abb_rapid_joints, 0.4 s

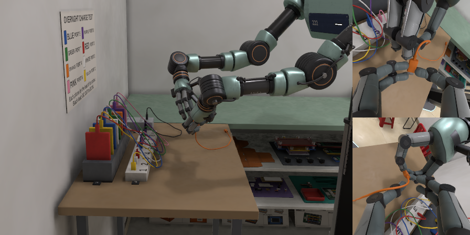R joints 38 -4 51 44 -88 -53, 610 -28 1032, 0 74 -68, 59 55 60, 19, tips 0 -19 145, 12 18 147, -12 18 146. L joints 36 -8 50 40 -86 27, 587 -4 1002, -4 -72 -69, -89 -28 35, 10, tips 0 15 129, 12 -12 130, -12 -12 130. Torso joints 908. Base. Camera 966 1229 1398, -23 -93 -27, -97 24 1
T_ROB_R: MoveAbsJ [38.3,-4.0,51.1,44.3,-87.8,-53.0], vmax, fine, tool0;
T_ROB_R: g_MoveTo 19.4;
T_ROB_R: Set_thumb [0.0,-18.6,145.4];
T_ROB_R: Set_index [11.5,18.2,146.7];
T_ROB_R: Set_middle [-11.5,17.6,146.3];
T_ROB_L: MoveAbsJ [36.1,-7.7,49.6,39.9,-85.9,26.9], vmax, fine, tool0;
T_ROB_L: g_MoveTo 10.0;
T_ROB_L: Set_thumb [0.0,15.0,128.8];
T_ROB_L: Set_index [11.5,-12.4,130.1];
T_ROB_L: Set_middle [-11.5,-12.0,129.7];
Set_torso [908.5];
Set_base [0.0,0.0,0.0];

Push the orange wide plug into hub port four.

T_ROB_R: MoveAbsJ [37.5,-4.4,51.1,44.3,-88.6,-53.3], vmax, fine, tool0;
T_ROB_R: g_MoveTo 9.0;
T_ROB_R: Set_thumb [0.0,-13.6,145.4];
T_ROB_R: Set_index [11.5,13.2,146.7];
T_ROB_R: Set_middle [-11.5,13.6,146.3];
T_ROB_L: MoveAbsJ [36.2,-7.7,49.5,39.9,-85.8,26.9], vmax, fine, tool0;
T_ROB_L: g_MoveTo 0.0;
T_ROB_L: Set_thumb [0.0,7.7,125.2];
T_ROB_L: Set_index [11.5,-5.3,126.6];
T_ROB_L: Set_middle [-11.5,-7.1,127.6];
Set_base [-0.1,-0.1,0.0];
